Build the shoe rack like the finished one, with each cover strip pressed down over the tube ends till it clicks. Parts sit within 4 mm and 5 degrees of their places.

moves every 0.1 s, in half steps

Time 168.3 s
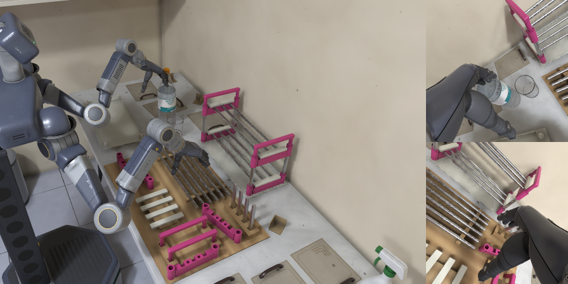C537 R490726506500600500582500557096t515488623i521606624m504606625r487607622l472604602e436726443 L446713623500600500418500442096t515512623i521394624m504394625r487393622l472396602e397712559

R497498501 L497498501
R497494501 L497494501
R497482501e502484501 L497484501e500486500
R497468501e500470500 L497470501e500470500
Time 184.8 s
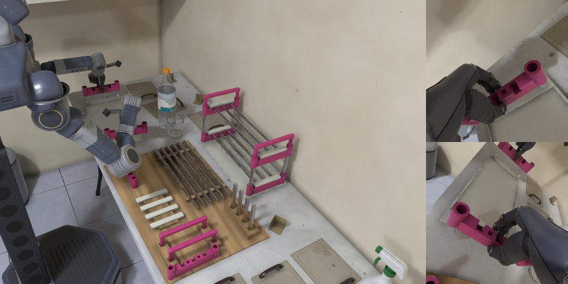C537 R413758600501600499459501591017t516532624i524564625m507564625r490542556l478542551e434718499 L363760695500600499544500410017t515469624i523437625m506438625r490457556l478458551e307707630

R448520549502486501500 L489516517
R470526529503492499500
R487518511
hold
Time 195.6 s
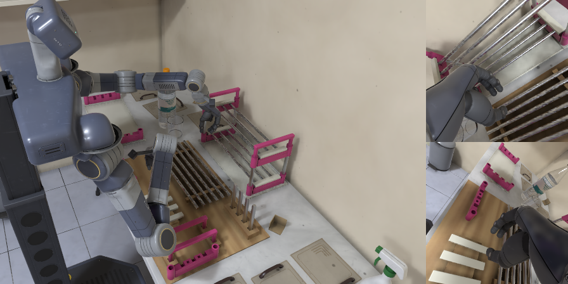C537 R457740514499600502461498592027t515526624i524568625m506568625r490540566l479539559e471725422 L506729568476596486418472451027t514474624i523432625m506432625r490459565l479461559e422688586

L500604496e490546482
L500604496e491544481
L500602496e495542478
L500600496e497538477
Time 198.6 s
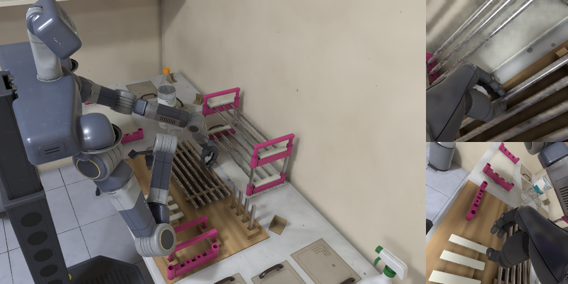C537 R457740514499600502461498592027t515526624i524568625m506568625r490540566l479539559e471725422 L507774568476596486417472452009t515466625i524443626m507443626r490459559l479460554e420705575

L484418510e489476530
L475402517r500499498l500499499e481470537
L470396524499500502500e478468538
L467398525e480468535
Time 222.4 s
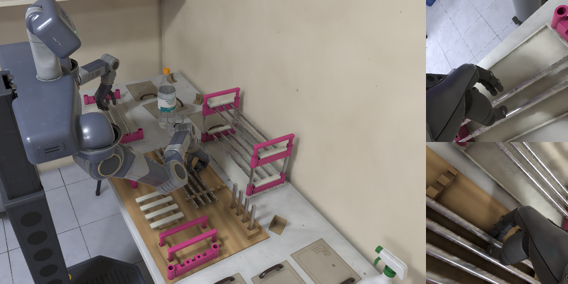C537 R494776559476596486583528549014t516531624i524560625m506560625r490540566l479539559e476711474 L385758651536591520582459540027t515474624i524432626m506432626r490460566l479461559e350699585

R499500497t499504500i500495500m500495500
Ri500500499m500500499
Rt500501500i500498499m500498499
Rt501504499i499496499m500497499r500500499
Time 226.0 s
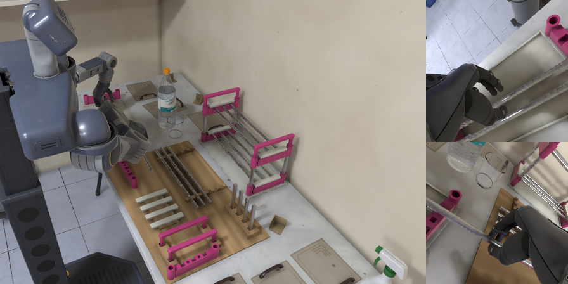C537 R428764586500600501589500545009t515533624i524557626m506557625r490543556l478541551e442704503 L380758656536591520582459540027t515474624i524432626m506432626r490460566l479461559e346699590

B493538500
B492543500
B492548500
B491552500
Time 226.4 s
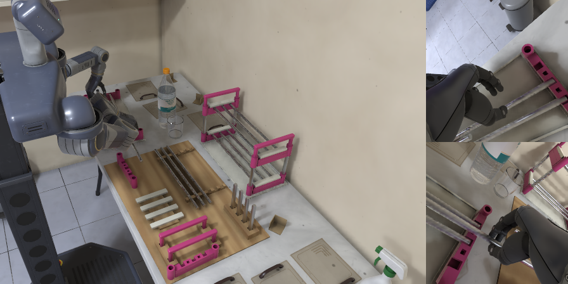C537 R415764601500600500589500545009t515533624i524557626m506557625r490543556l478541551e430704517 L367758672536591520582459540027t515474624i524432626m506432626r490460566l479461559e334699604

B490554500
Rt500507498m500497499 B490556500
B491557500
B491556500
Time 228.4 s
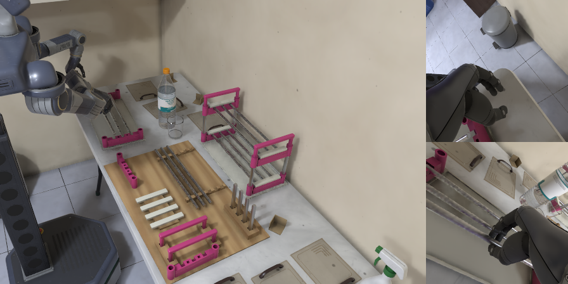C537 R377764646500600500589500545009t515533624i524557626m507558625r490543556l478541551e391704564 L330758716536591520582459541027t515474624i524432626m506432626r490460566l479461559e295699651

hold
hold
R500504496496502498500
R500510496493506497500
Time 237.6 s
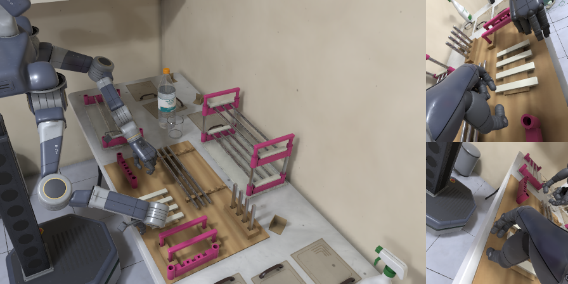C537 R449773473495599509449490585027t515526624i524568625m507568625r490541566l479539559e397700442 L446757531504600497421505561017t517475607i517431608m506456574r490460566l479461560e389693618

L529512454495538496500
L528524458495536496500
L525548463495532496500
L521572468497530497500
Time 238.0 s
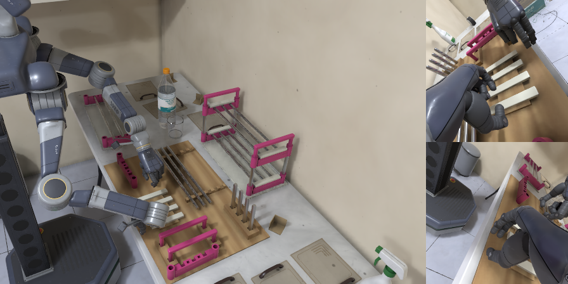C537 R449773473495599509449490585027t515526624i524568625m507568625r490541566l479539559e397700442 L453763521505600493440509580017t517475607i517431608m506456574r490460566l479461560e392693607

L512578479497522497500
L502566490
L498542499500504500500
L497516503500502500500
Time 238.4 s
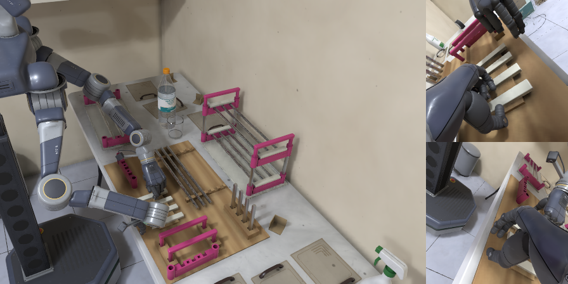C537 R449773473495599509449490585027t515526624i524568625m507568625r490541566l479539559e397700442 L455777517505600491449510586017t517475607i517431608m506456574r490460566l479461560e389702596

hold
hold
L497498501
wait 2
R497498503 L495500502
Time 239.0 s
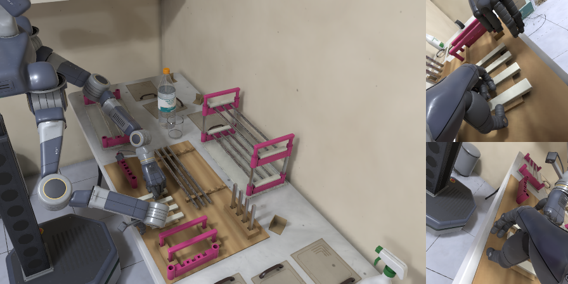C537 R449773473495599509449490585027t515526624i524568625m507568625r490541566l479539559e397700442 L455778518505600491449510586017t517475607i517431608m506456574r490460566l479461560e388702596

L494500504
hold
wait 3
Rt500495501i500507501m499495497
Rt499483502i497519502m499483484
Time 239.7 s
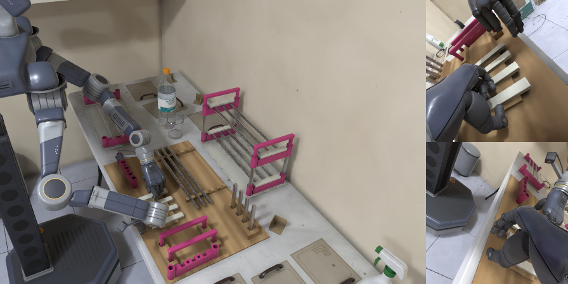C537 R449773473495599509449490585028t515525624i524569626m506567625r490541566l479539559e397700442 L454778518505600491449510586017t517475607i517431608m506456574r490460566l479461560e388702596

Rt500470501i495530500m499478468
Rt500468498i495530497m500481460
Rt501477496i494519496m501493467
Rt500489497m501499484
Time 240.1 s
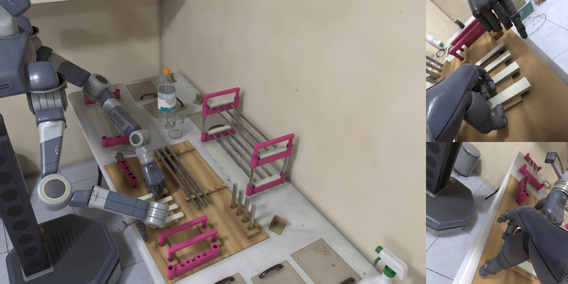C537 R449773474495599509449490585066t515492624i518603625m506543582r490541566l479539559e397700442 L454778518505600491449510586017t517475607i517431608m506456574r490460566l479461560e388702596

Rm500499494
Rm500500497
hold
hold
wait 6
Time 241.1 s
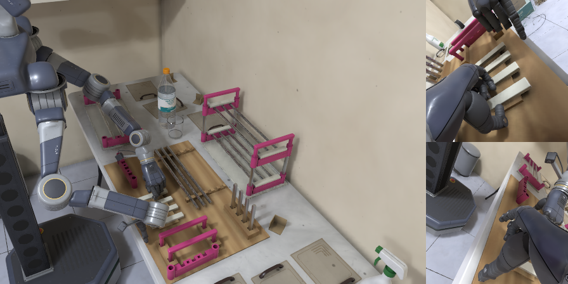C537 R449773474495599509449490585072t515488623i515605624m506544575r490541566l479539559e397700442 L454778518505600491449510586017t517475607i517431608m506456574r490460566l479461560e388702596

R505490504t500513502i499486502 L498506504t500495500i500505500
R511482509t500516500i499482497 L498512504
R514478513t500515498i500484495 L497510503499502497500t501495500i501505500
R517480512t500510492i501487485 Li501505500
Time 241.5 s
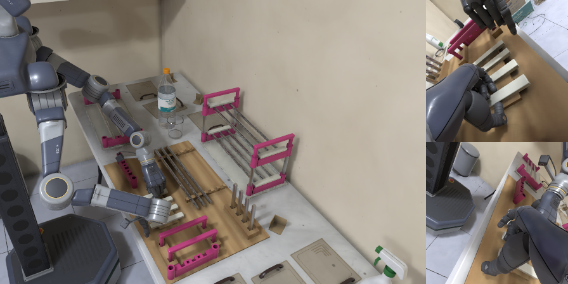C537 R451770475495599509449490585051t515501624i515589623m506544575r490541566l479539559e399700442 L455780518505599491449510586011t517471607i517435608m506457574r490460566l479461560e388704596

R518478513t501512485i502489486 L497500501500500500500t500503500i500501500
R522474514t501510486i501490490 Lt500501499i500502499m500500499r500500499l500500499
R525472518t501512490i501490496 Lt500498498i501504498m500500497r500500497l501500497
R525474518t500506497i500500499 Lt500496498i501505498
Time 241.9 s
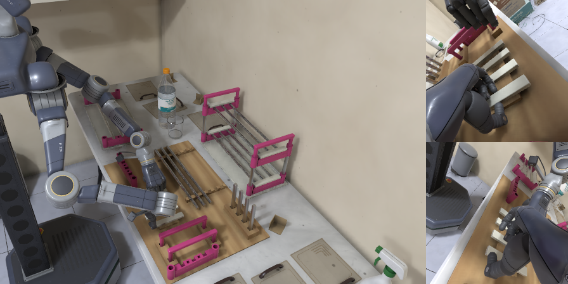C537 R457765478495599509449490585027t516516608i516574608m506544575r490541566l479539559e404698443 L455780518505599491450510586010t517472606i518437608m506457573r490460565l479461559e387704595

R525482518t500504498i500499499m500500498r500500499l500500499 Lt501495498i501506498m500500497r500500497
R523492517t500503499i500497500m500500499r500499500l500500501 Lm500500497r500500497l501500497
R523500517t501503499 Lt500495498m500500497r500500497
R523506517m500500501e531494514 L497496501m500500497r500500497e505492502
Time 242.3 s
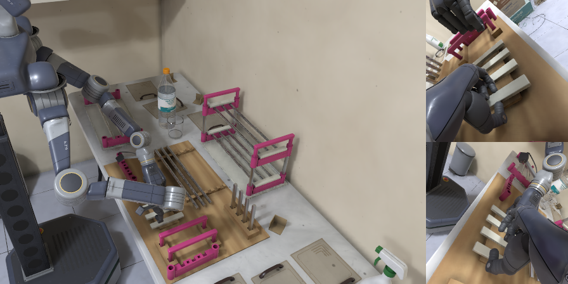C537 R462763482495599509449490585020t516522606i517570608m506544574r490540566l479539560e409697445 L455780518505599491450510586009t518470606i518437608m506456569r490460561l479461555e388704595

R523512517t501503500i500499500 L497484501m500500497r500500497l500500498
R521518516500500500500t500501499i500498499m500499500r500501499l500500499 L497468503
R521524516t500501500i500499500m500500501r500501500 L493450510500494500500m500500497r500499498l500500498
R521528516i501498500m500500499 L486442522500488500500
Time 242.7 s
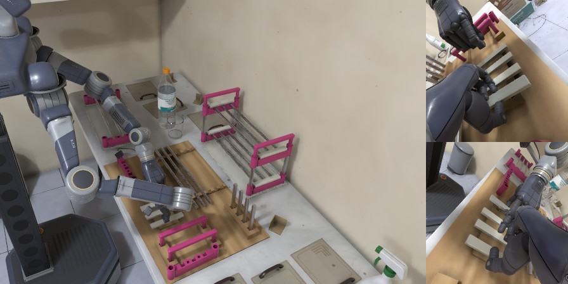C537 R468767485494599509449489585017t517524606i517568607m506543574r490540566l478539559e416698449 L454774519506599491448510585009t517470607i518437608m506456566r491460559l479461553e390700601

R519528515i500501500m500501500 L475442541500480500500e499478576
R517526512t500501500l501500501 L465446559500472500500m500499498r499499499l500499499e485488587
R511522509m500500501 L460454570500466500500e472500586
R505520504 L457462575499462502500
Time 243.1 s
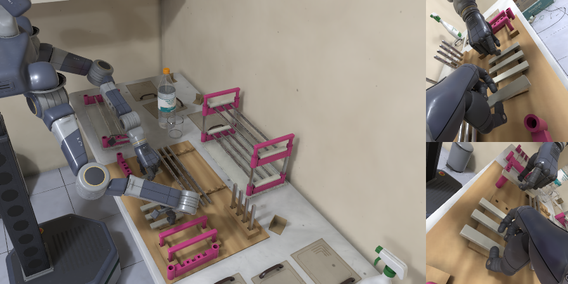C537 R472773488494599509449489585017t517525606i517569607m506544574r490541566l479539559e421699454 L449764529508599492436511576009t517470607i518437608m506456564r490459558l479460552e387697619

R501520503 L455474576499460502500r500499499l500499499
R499520502 L457486577500460500500
R499514502 L458496578500460500500e432542544
L458500578501460503500r500499499l500499500e431538537
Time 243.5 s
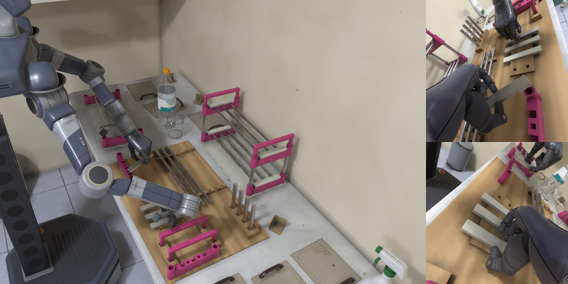C537 R473778488494599509449489585016t517525606i517569607m506544575r490541566l479539560e423701457 L439759548510599494415512551009t517470607i518437608m506455563r490458556l478459551e372705633

L457502577501460503500e428538529
L456502579502460501500e425538525
L456502579502460501500e425534521
L458504580501460503500e425530517
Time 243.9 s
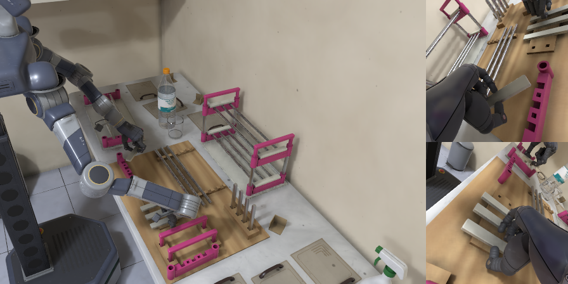C537 R473778488495599509449489585016t517525606i517569607m506544575r490541566l479539560e423701457 L431759565511599497403512523009t517470607i518437608m506455563r490458556l478458551e356713639

L458504580501460503500e426524513
L456504579501460503500e429518512
L456504579501462503500e432512511
L456504579501462503500e436508511
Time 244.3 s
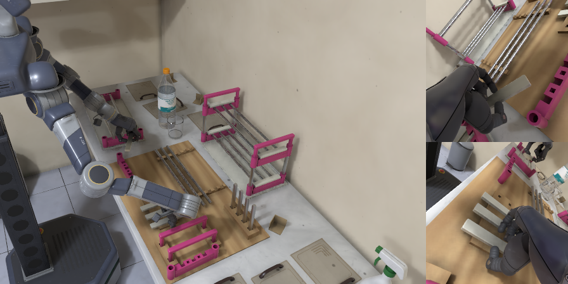C537 R473778488495599509449489585016t517525606i517569607m506544575r490541566l479539560e423701457 L422759582511599500401511494009t517470607i518437608m506455563r490457556l478458551e339717642

L456504579502460501500e439504508
L456504579502460501500e444500508
L458502580501460503500e447496507
L458502580501460503500e449494506
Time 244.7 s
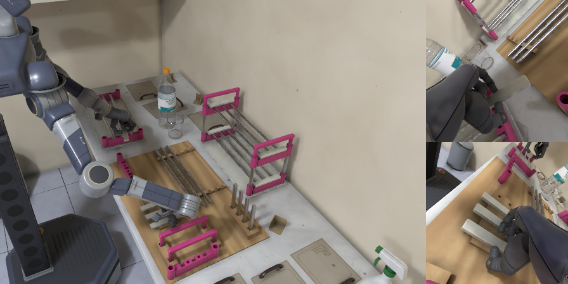C537 R473778488495599509449489585016t517525606i517569607m506544575r490541566l479539560e423701457 L413760599511599503407511465009t517470607i518437608m506455563r490457556l478458551e326717644

L457502577499462502500e451492506
L457502577500462500500e452492505
L458502578502460501500e455492502
L458502578501460503500e459492499
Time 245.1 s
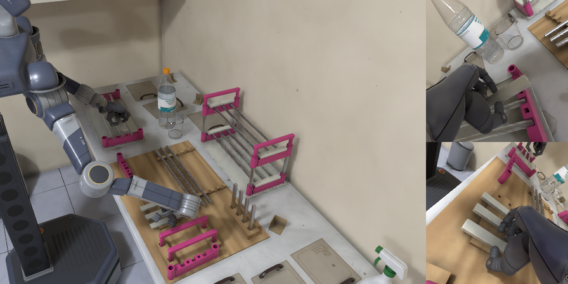C537 R473778488495599509449489585016t517525606i517569607m506544575r490541566l479539560e423700457 L405760614510599506419511442009t517470607i518437608m506455563r490457556l478458551e315715645

L458500578500462500500e458494496
L458500578500462500500e459494495
L457500577500460500500e464494493
L458500578500460500500
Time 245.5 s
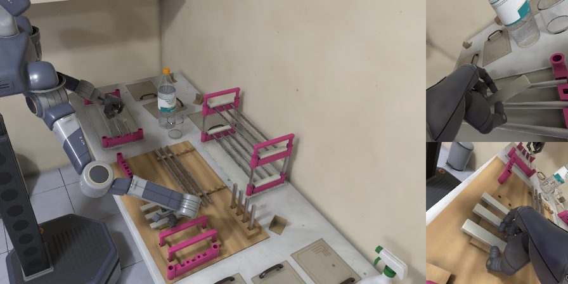C537 R473778488495599509449489585016t517525606i517569607m506544575r490541566l479539560e423700457 L395760633507599508443511419009t517470607i518437608m506455563r490457556l478458551e306713644

L458500578502462501500
L458500578500462500500
L458500578499460502500
L458500578500460500500
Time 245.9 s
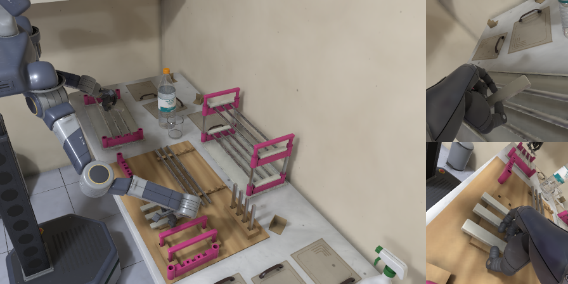C537 R473778488495599509449489585016t517525606i517569607m506544575r490541566l479539560e423701457 L386760650504599510469510406009t517470607i518437608m506455563r490457556l478458551e300713641

L459502576500462500500
L458500578502462501500e494504493
L458500578502460501500e500504496
L458500578500460500500e504506495
